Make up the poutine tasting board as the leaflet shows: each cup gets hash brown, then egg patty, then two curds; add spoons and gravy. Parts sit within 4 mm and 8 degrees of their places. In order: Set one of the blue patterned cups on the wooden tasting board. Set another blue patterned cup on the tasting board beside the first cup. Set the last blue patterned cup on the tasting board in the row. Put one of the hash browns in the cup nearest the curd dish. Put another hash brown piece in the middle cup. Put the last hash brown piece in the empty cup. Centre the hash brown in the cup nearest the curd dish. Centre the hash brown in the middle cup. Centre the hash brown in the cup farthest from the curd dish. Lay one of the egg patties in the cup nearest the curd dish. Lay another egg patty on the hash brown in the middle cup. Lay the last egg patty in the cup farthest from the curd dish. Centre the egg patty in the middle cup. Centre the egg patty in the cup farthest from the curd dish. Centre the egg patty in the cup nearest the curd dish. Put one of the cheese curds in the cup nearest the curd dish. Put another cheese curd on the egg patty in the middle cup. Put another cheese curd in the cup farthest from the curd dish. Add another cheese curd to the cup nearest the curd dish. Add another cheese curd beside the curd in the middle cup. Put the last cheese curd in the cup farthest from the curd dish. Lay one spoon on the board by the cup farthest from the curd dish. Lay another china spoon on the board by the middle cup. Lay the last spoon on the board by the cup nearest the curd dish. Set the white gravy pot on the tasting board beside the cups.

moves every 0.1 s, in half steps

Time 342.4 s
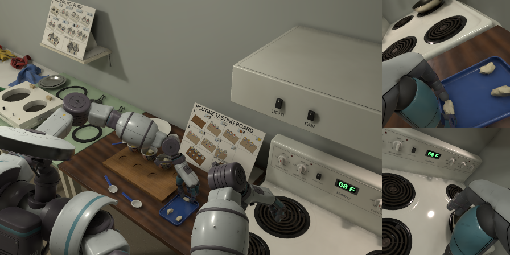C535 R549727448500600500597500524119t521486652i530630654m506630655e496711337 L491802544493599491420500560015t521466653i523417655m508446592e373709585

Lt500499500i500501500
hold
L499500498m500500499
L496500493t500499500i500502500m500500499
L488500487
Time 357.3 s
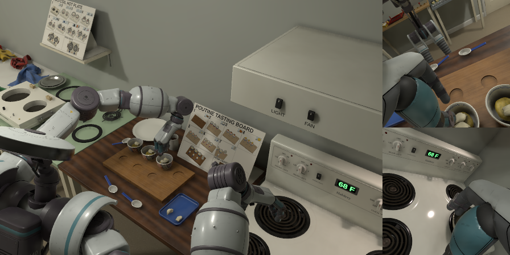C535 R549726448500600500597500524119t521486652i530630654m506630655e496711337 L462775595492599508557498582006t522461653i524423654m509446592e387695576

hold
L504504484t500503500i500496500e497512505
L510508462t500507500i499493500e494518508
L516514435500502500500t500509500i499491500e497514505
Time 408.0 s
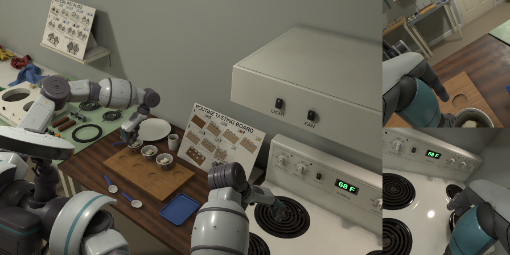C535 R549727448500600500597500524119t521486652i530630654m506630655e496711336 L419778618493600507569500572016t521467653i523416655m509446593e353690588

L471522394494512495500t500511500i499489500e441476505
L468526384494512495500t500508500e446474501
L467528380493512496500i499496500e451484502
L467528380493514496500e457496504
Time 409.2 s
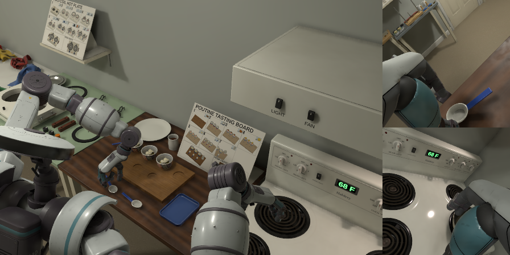C535 R549726448500600500597500524119t521486652i530630654m506630655e496711337 L404791561501600500584500555030t521477653i522407655m509446593e335685589

hold
hold
L499516498501502502500
L499532498
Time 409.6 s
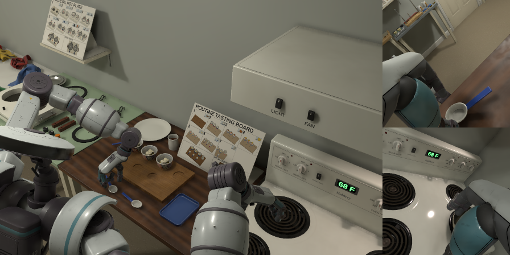C535 R549726448500600500597500524119t521486652i530630654m506630655e496711337 L404793560500600500584500554030t521477653i522407655m509446593e335686589

L501540498e516522506
L500536500e513514502
L500530500
L498524499500502500500
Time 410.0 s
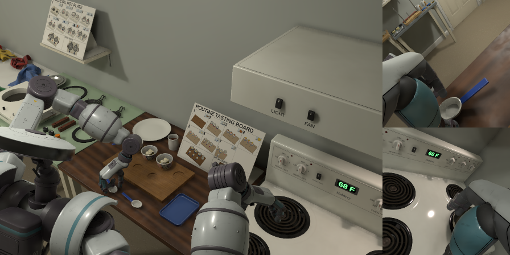C535 R549727448500600500597500524119t521486652i530630654m506630655e497712337 L404801560500600499584501554030t521477653i522407655m509446593e338690590

L501506502
L499504498500500500500
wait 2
Lt500497500i500502500
Lt500494500i500505500
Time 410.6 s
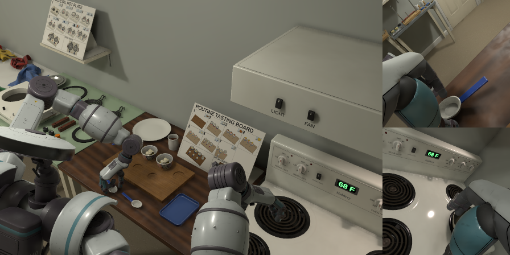C535 R549727448500600500597500524119t521486652i530630654m506630655e497712337 L404802560500600500584500554029t521477653i522407655m509446593e338691590

Li501505500
Lt500495500i501505500
Lt500496500i501505500
Lt500496500i500505500
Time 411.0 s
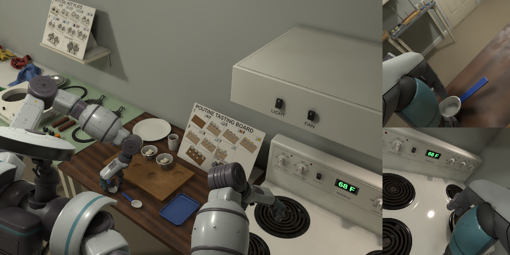C535 R549727448500600500597500524119t521486652i530630654m506630655e497712337 L404801560500600500584500554020t521470653i523413655m509446593e338691590

Lt500499500i500502500
Lt500496499i500505499m500500498
Lt501495499i501506499m500501496
Lt501492498i501508498
Lm500500496
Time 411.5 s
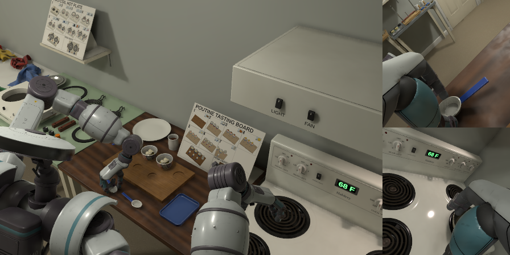C535 R549727448500600500597500524119t521486652i530630654m506630655e497712337 L404801560500600500584500554019t521470653i523414655m509446590e338691590

L500498500m500500496
L500494500m500500496
L500488500m500500496
L501482502t500492499m500500496
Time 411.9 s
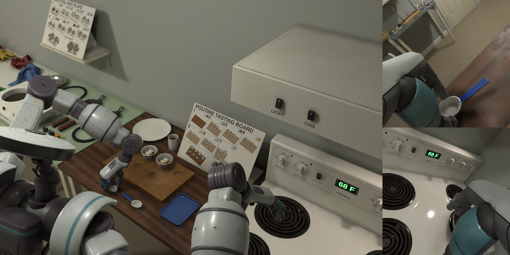C535 R549727448500600500597500524119t521486652i530630654m506630655e497712337 L404800560500600500584500554019t522470653i523415655m509446585e338690590

L501470504500498500500m500500496e493482496
L500456508500492500500e486474494
L503454524500476500500m500499497e472478496
L502464541500458500500
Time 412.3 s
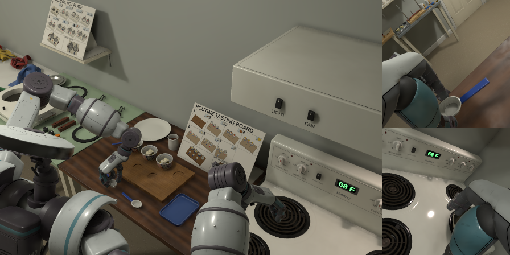C535 R549727448500600500597500524119t521486652i530630654m506630655e496711336 L404792562500600500580500560019t521470653i523415655m509446581e334686589

L505476559500444500500e441532511
L506492571500432500500e433544513
L505502576498426501500
L507498575500426500500e436544508
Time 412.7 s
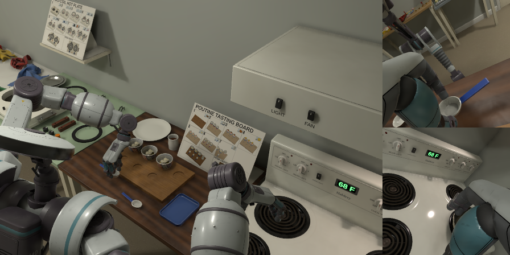C535 R549726448500600500597500524119t521486652i530630654m506630655e496711336 L406789577499600500543501590019t521470653i523415655m509445579e322692591

L507504573500426500500e437544506
L505502574502426499500
L505502574502426499500e439536499
L507502573501426498500
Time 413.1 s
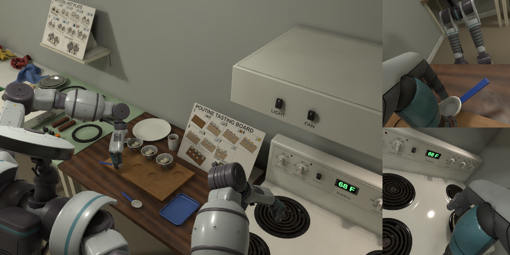C535 R549726448500600500597500524119t521486652i530630654m506630655e496711336 L407789592498600500490500599019t521470653i522415655m509445579e310700592

L505502576501426498500
L505502574501428498500e452504491
L507500567501434498500e458504491
L507500558501440498500e458518493
